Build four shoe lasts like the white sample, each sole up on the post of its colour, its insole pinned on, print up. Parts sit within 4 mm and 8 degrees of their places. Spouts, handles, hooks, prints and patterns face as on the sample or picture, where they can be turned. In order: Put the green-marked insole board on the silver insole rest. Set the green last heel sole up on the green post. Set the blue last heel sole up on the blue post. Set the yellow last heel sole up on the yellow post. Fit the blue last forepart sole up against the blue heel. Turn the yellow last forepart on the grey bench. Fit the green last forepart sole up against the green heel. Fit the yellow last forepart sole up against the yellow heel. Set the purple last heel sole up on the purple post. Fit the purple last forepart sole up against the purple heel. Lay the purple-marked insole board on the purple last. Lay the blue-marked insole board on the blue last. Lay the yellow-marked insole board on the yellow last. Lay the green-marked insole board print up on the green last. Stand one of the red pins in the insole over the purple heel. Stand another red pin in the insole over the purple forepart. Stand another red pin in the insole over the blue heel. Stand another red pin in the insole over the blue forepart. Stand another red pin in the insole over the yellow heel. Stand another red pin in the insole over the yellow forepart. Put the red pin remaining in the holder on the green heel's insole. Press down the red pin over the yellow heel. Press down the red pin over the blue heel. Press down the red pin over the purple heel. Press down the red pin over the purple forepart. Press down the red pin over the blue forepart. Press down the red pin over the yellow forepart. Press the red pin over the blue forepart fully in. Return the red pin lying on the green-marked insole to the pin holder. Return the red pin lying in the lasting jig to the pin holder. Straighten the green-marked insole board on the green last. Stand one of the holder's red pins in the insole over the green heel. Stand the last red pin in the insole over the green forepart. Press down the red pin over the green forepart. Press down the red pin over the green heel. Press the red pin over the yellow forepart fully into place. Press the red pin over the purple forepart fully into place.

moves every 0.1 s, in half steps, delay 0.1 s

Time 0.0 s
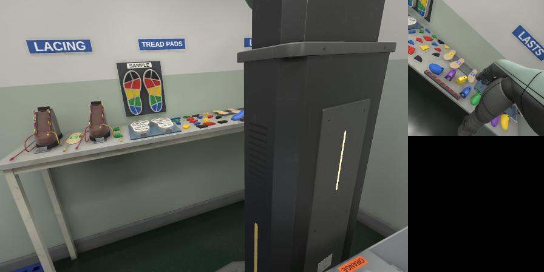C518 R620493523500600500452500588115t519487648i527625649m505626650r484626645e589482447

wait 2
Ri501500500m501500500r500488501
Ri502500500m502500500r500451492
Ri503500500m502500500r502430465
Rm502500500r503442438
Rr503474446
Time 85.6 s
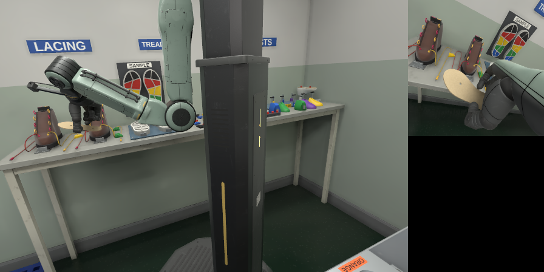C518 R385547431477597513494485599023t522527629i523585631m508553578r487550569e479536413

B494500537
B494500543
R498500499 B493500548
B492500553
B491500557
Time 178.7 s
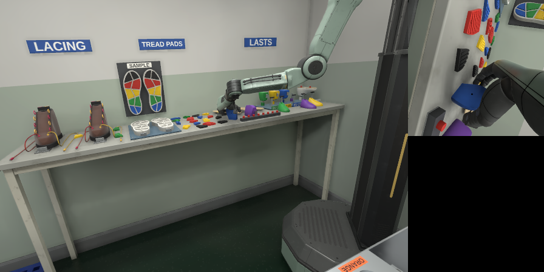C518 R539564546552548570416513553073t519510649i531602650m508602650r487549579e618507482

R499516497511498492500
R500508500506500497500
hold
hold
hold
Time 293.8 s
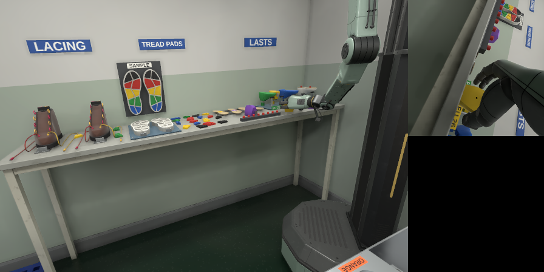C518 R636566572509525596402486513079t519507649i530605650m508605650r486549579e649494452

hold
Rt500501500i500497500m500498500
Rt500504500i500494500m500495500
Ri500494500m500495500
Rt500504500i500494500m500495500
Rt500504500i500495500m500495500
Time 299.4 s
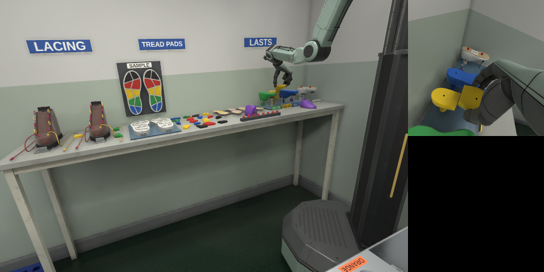C518 R638535623494597525597500525057t520516649i531592650m508593650r486552567e641489516

hold
R500500500
R500502500502502501500
R499506497505506503500
R499510497507506504500
R501510498504504505500
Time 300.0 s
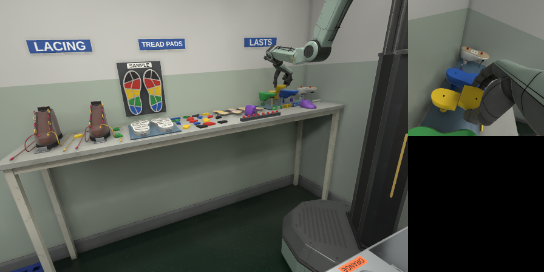C518 R638536623493596527597501523057t520516649i531592650m508593650r486552567e641489515

R500510500
R499510502
R498510504
R497512505
R497512505
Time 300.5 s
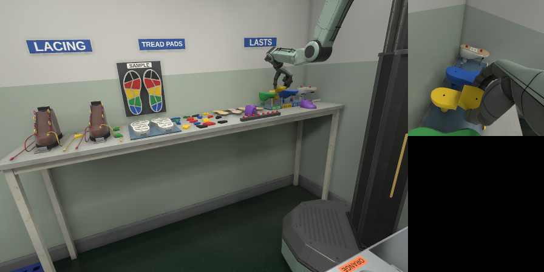C518 R638538623492595529598502521057t520516649i531592650m508593650r486552567e641489515

R497512505500500500500
hold
hold
hold
R499504502
R500502500500500500500t503531494i498485497m500486496
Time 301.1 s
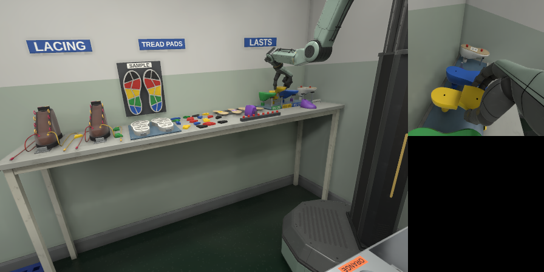C518 R638539623492595529598502521057t519516649i531592650m508593650r486552567e641489515

Rt501511499i499495499m500495499
R500500500t499500500i500501500m500501500
Rt500499500
hold
R499498502t500500499i500501500m500501500
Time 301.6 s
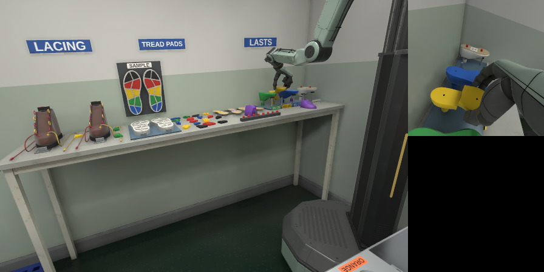C518 R638540623492595529598502521061t519514649i531593650m508595650r486552567e641489514

Rt500498500i500503500m500503500
Rt500495500i500507500m500507500r500499504
Rt500494500i500509500m500510500r500499506
Rt500497500i500506500m500506500r500499506
Rt501500500m500501500r500499507
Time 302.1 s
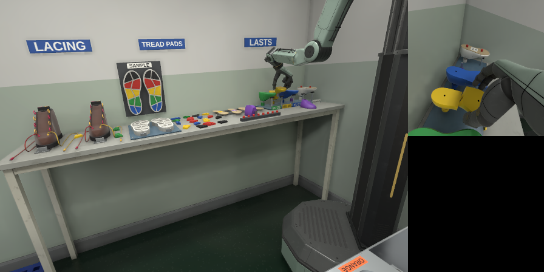C518 R638539623492595529598502521073t519509649i531600650m508602650r486551571e641489515

R500496500r500499506
R500484500r500498505
R500472500t500501500
R504466502499498497500
R509466509496496491500
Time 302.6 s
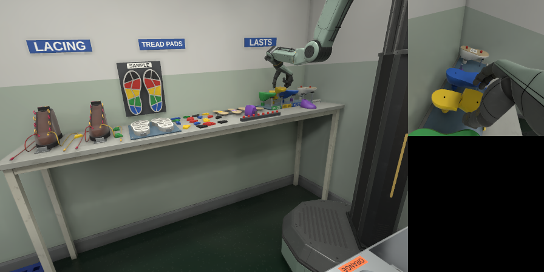C518 R638536623492595529598502521075t520509649i531602650m508603650r486548579e641489515

R518476521492492480500
R527486530490488472500
R526490532490486472500
R522494527492488476500
R516506517495492484500
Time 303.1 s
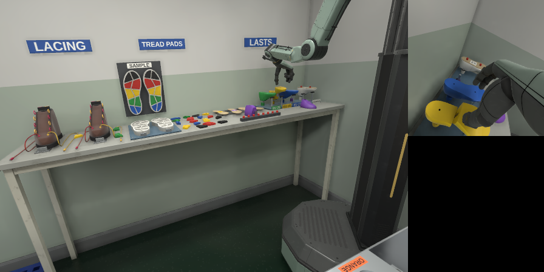C518 R644530629507597522594486530074t520509649i531602650m508603650r486548579e639486521

R507516508497496492500
R501516507
R498512508
R499510511
R499512511
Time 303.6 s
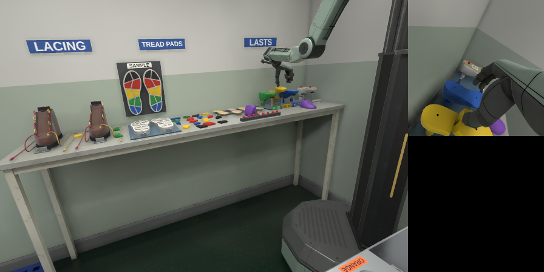C518 R646533632514597520592480534074t519510648i531602650m508603650r486548579e638484525

R501516507
R503524504
R503530504
R501532503t502499501
R501534503
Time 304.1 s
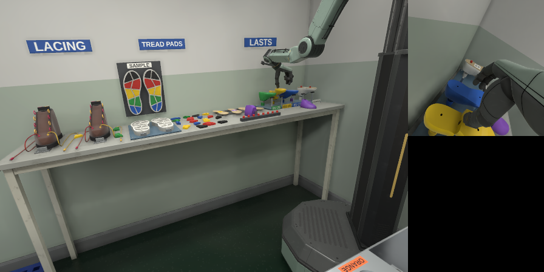C518 R646536634513597520592481534074t518510648i531602650m508603650r486548579e638483526

R502534501
R500534500t503499500
R500534500
R503538499
R504542497
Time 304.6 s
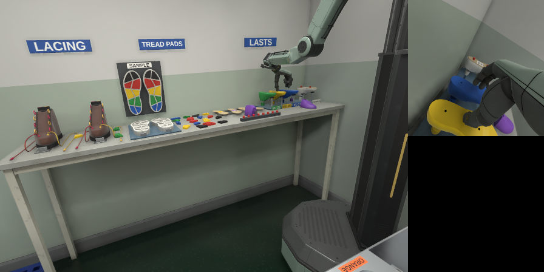C518 R646541635512597520592481534073t519511649i531602650m508603650r486548579e638482528

R504542497
hold
Rt503496501
hold
Rt504495501
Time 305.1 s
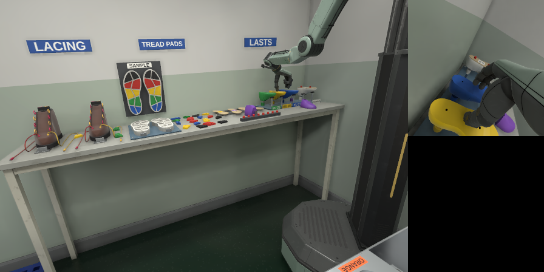C518 R645542635510598520592484535072t518512648i531602650m508603650r486548579e638482528

R505530496
R505514496t504494501
R502494492t503494501
R495470488
R481458467504496493500t499498500
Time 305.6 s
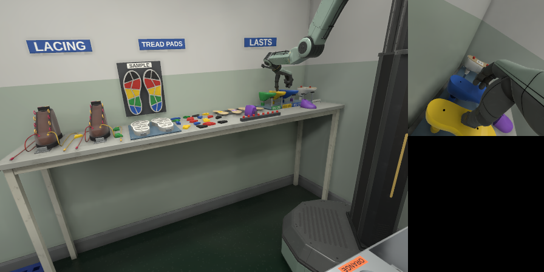C518 R646541634512597519592482534077t522507649i531602650m508603650r486548579e638483527

R466464444504490497500t498502500
R451472418501486498500t497503499
R439470405501482498500
R435470400500482500500t499502500
R432470397497482501500
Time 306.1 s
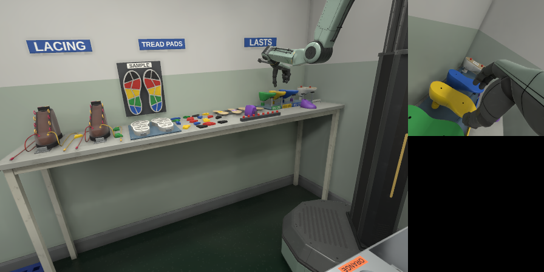C518 R633531615512597523587479545075t520509648i531602650m508603650r486548579e639491510

R433468395498480499500
R434468393498480499500
R438470402497482501500
R445474415497484501500
R457480435497488501500
